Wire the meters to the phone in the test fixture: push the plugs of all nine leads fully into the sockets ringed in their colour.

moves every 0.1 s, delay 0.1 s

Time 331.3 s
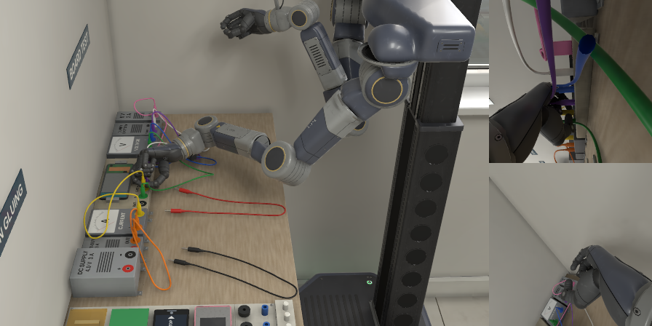C534 R484668666412542479477500597010t518529607i518565608m507543574r490540566l479539559e568714626 L434743589471551419595528484000t512462606i519445608m506455563r490457556l478458551e524710567

L504515500
L504517500
L504520500
L504523499
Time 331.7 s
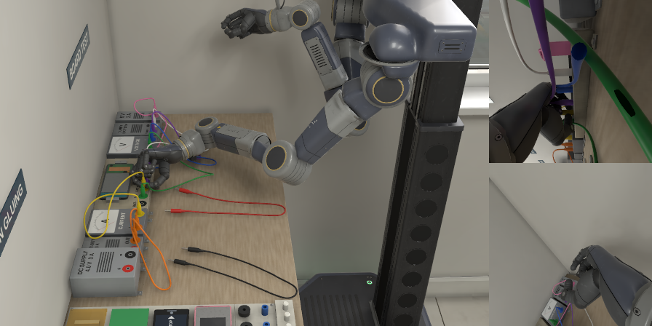C534 R485668666412542479477500597010t518529607i518565608m507543574r490540566l479539559e568714626 L434744589471551419594530485000t511462606i519445608m506455563r490457556l478458551e524710568

L504525499
L504525498
L504525497
L505524497
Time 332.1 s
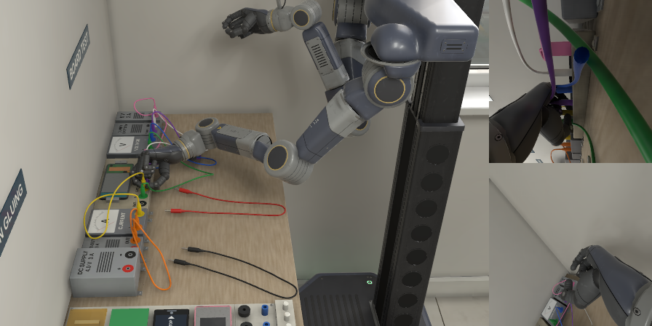C534 R485668666412542479477500597010t518529607i518565608m507543574r490540566l479539559e568715626 L434745589470553420594531485000t510462606i519445609m506455563r490457556l478458551e524710568

L506524497
L506524499
L506524500
L505524501
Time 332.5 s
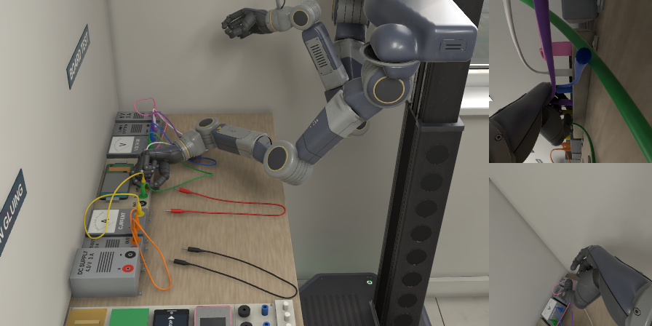C534 R485668666412542479477500597010t518529607i518565608m507543574r490540566l479539559e568715626 L434745589470553420594531486000t510462606i519444609m506455563r490457556l478458551e524711568

L504524501
L504524500
L503524499
hold
L504523499
